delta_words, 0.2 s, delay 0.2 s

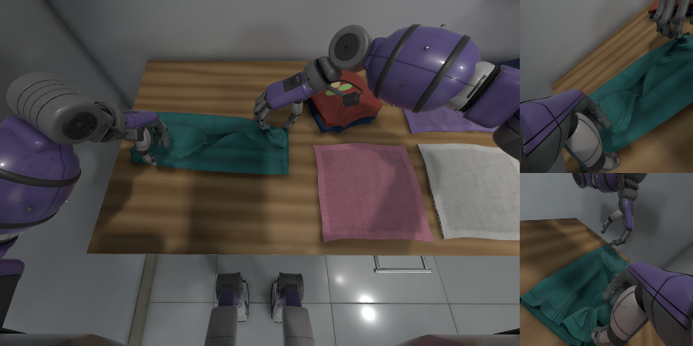R 41 440 336, -12 99 0, -99 -12 -7, 46, tips 15 17 124, 21 78 126, 4 77 126, -13 78 122. L -235 426 245, -2 98 -20, -10 -20 -97, 42, tips 14 -19 124, 21 -75 125, 4 -75 125, -12 -76 122. Base. Head 0 66. Camera 1262, 0 91 41, 100 0 0

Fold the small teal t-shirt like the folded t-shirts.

R left 3 down 25 tipaway 0 open 1t500500500i500500500m500499500r500500500 L right 0t500500500m500500500
